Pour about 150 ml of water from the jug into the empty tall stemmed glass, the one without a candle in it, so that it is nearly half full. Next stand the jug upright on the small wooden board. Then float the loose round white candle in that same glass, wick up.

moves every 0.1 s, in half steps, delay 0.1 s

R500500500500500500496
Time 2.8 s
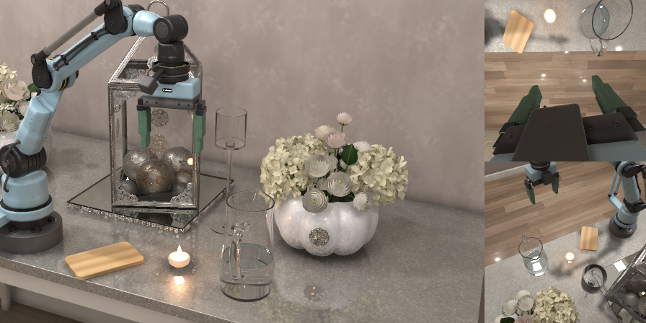C522 R472617549502600497598497481094

R502504499502504496500
R507510496505510493490
R513520490511522482500
R522532485516534472496
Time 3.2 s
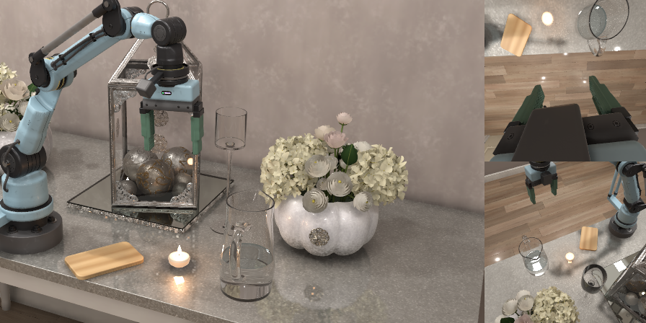C522 R473618548505600499597495477084

R527542483521546465500
R530548481521550463497
R532550480520554461500
R532554480517554461500
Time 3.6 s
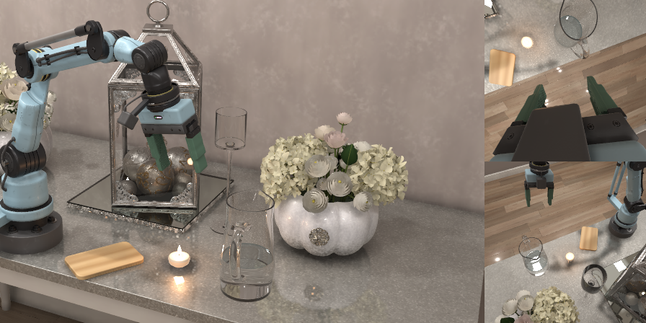C522 R478627545530595507582478447077

R533558481516556463500
R534562483514556464495
R533564486514556464500
R529564490516554463497
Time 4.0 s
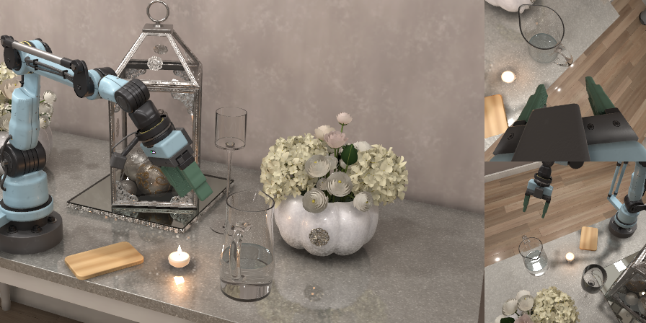C522 R485639541555583500548469418072

R528566496518554462500
R528566500518554462496
R525562504520552461500
R525560507520550459492
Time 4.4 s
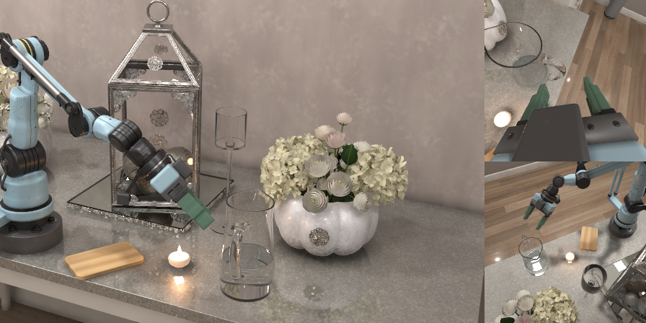C522 R491652541572567485506473404065

R518554508522544458500
R518548511524540457496
R512536509521532463500
R508526509515522473500
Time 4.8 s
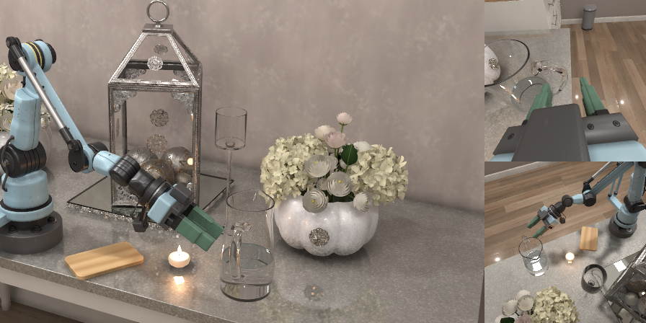C522 R495662542583547471471492405053

R503514505507512484500
R501506502503504494500
hold
hold
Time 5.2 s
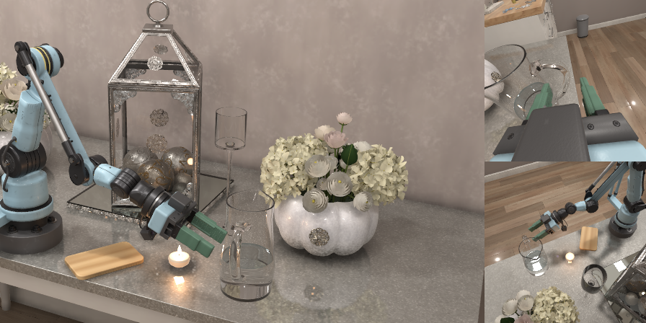C522 R496664543585540467463500407053

hold
R505502497
R513506495
R526512490
R534516487
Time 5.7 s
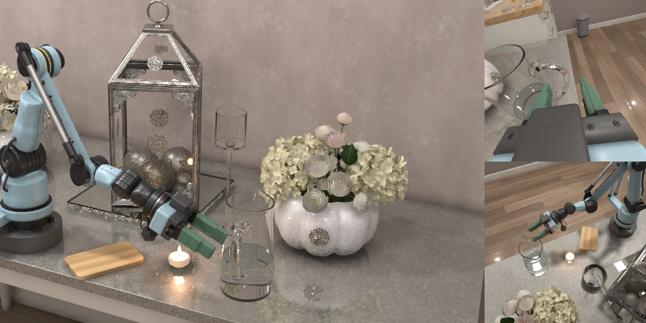C522 R497665543585541467464500407053

R542520485
R542520485
R543520483
R538518486500498500500
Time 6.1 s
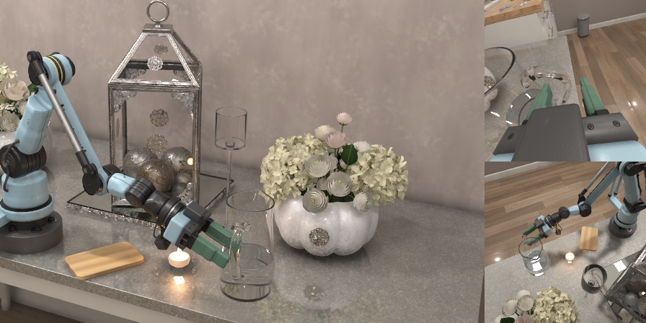C522 R504669540585541467464500407053

R531514489
R521510493
hold
hold
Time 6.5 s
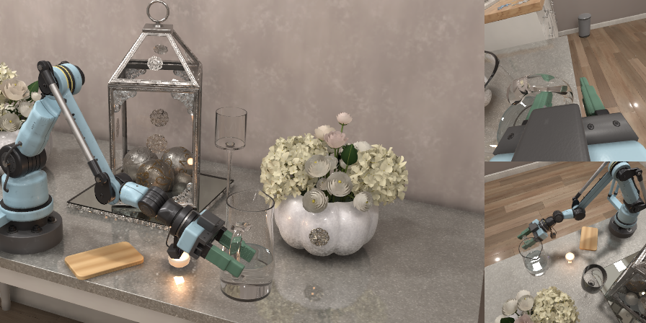C522 R511672538585541467464500407053

R500500500
R500500500500500500460
R500500500500500500460
R500500500500500500460
hold
R500500500500500500460
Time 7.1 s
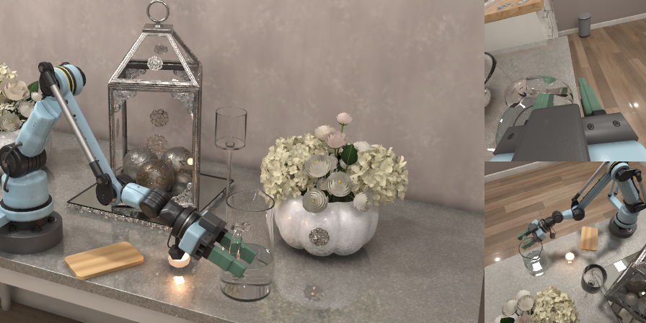C522 R511672538585541467464500407040

hold
hold
hold
hold
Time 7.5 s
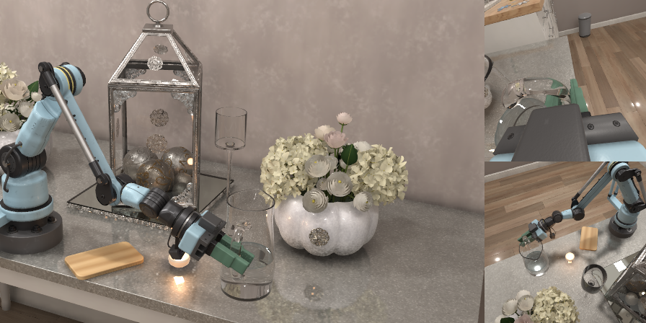C522 R511672537586541468464502407020

hold
R499496503497500502500
R498488505500500500500
R497476511504500500500
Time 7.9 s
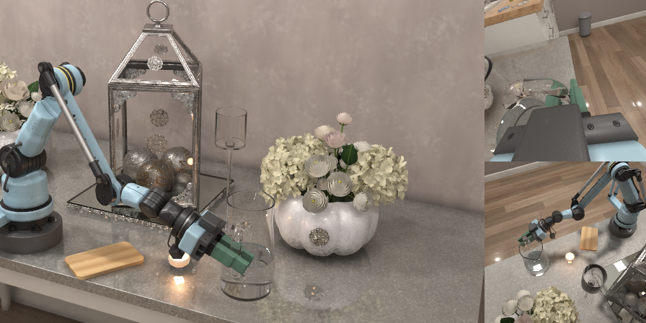C522 R511671538586541468464503407019

R495464516511498499500
R496444525516498496500
R499428535515496494500
R501416546505494497500
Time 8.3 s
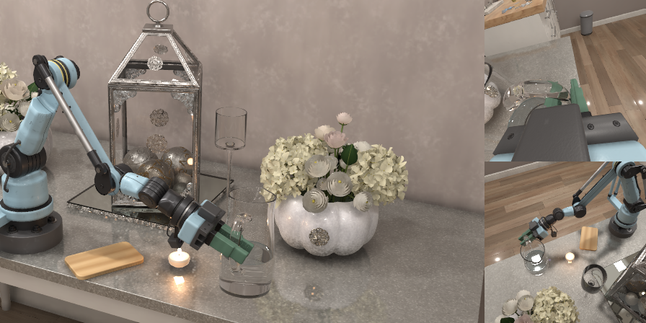C522 R511666541586542470465505407022

R500402553496492500500
R501394559485490502500
R503392563477486504500
R504394564472486504500
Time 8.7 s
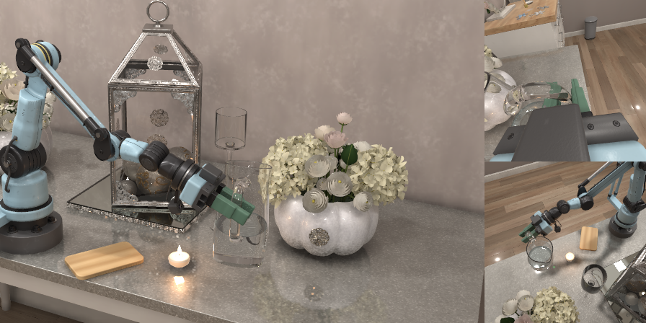C522 R510648550587541471470497405023

R504392564470486503500
R501392564469486502500
R500392562469486502500
R499394563466486501500
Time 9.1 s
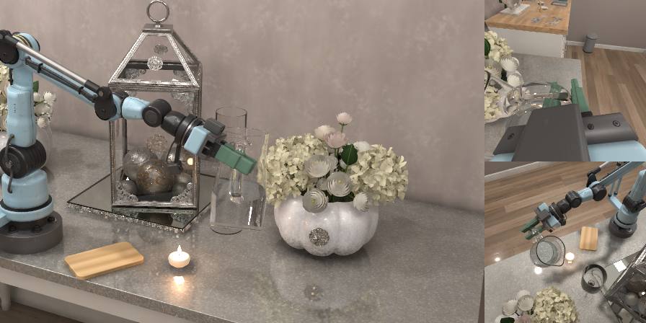C522 R511628563588537470480473406023

R499394563466486501500
R498392561465484499500
R497396559465486499500
R494408554465488499500
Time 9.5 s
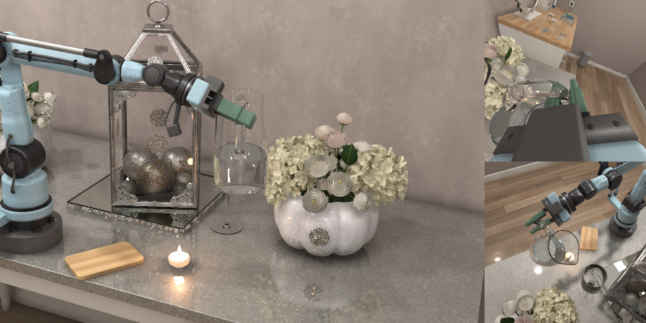C522 R510607575591530470489449415019

R495426551469490497500
R496448541471492498500
R496470534473494497500
R498490524478496498500
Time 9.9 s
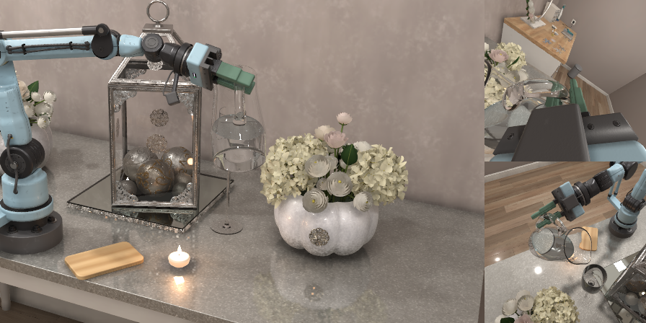C522 R509593585593522470494429430019

R498502517483498498500
R499504510488500500500
R499502507493500499500
hold
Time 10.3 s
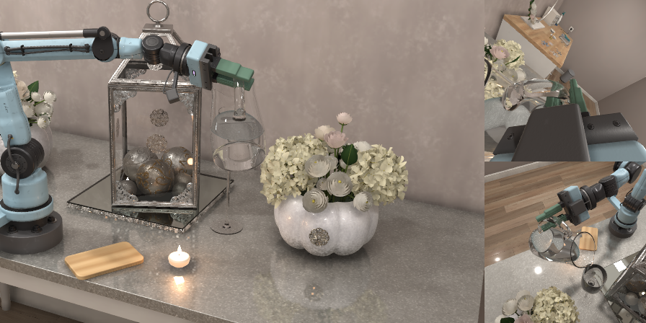C522 R509593589594517469494421440018

hold
hold
R499494503497500499500
R501492506496500500500
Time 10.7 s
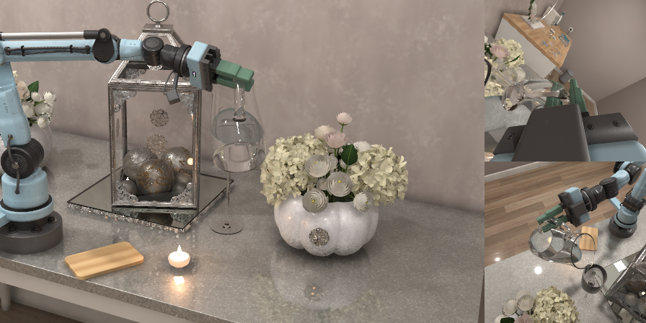C522 R509593589594516469495420441018

R504490511492500502500
R508488514489500501500
R506486515488500500500
R503486517488500500500
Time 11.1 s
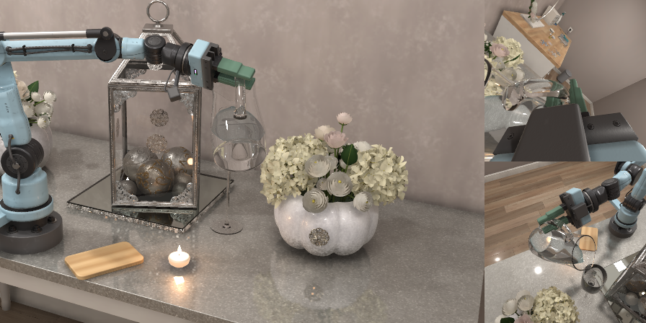C522 R510592591593516468495417445018

R500486516488500500500
R499484514486500499500
R500482512487500498500
R499484510490500499500
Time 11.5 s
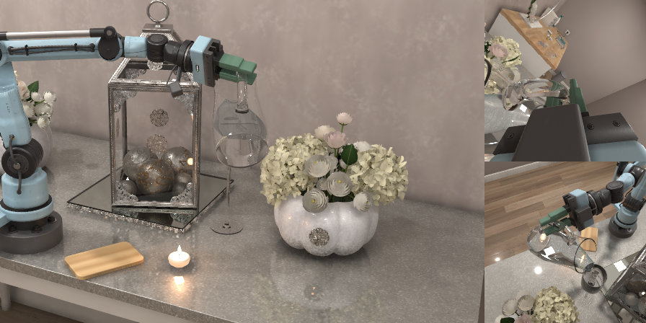C522 R510590594594512467494412452018

R499486510493500499500
R498488508493500499500
R498490504493500499500
R499492503
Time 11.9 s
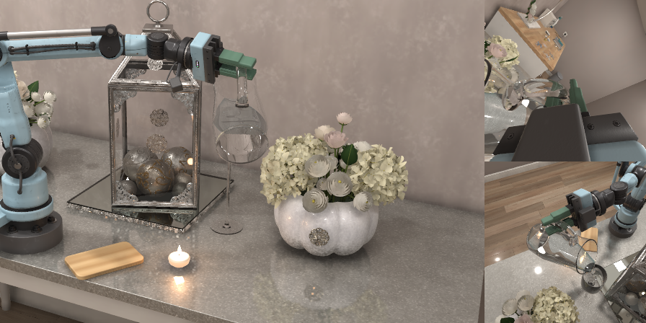C522 R510588596594510466494410457018

R501494502496500500500
hold
R500492500
R498494501497500499500
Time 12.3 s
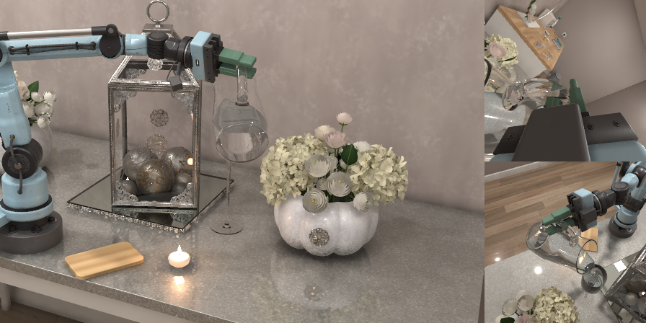C522 R510588596594509466494409459018

R498494501
hold
hold
R501494502
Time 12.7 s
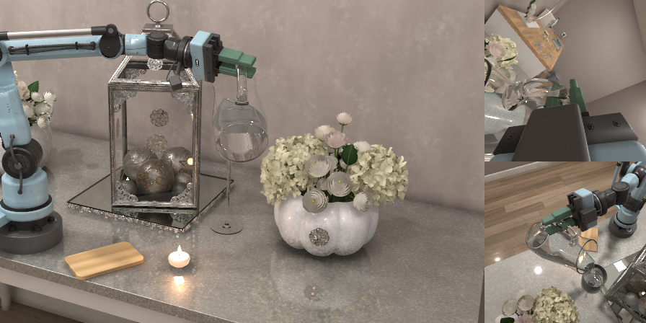C522 R510588597594509466494409460018

R501494502497500499500
hold
hold
hold
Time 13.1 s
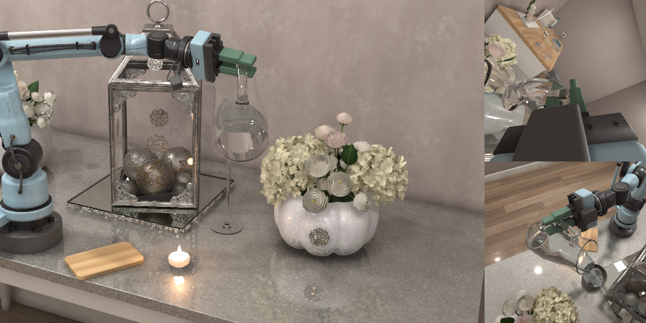C522 R510587597594508466493408460018

R498494501
hold
R498494501497500499500
hold
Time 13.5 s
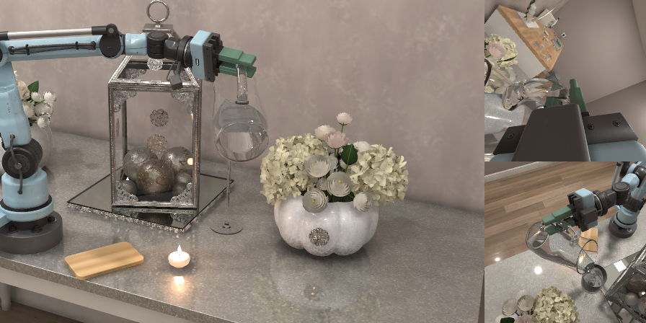C522 R510587597594508466494409460018

hold
R501494502497500499500
hold
R499492503496500500500
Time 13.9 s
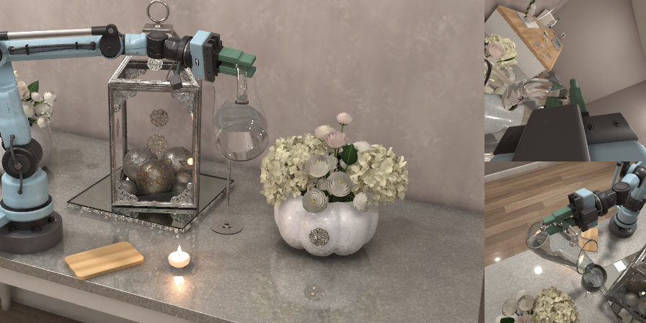C522 R510587597594508466493408461018

hold
hold
hold
R500494500
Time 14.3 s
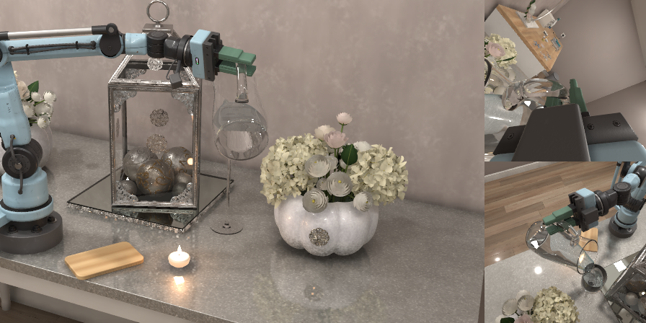C522 R510587597594508466493408462018

R500494500497500499500
hold
hold
hold
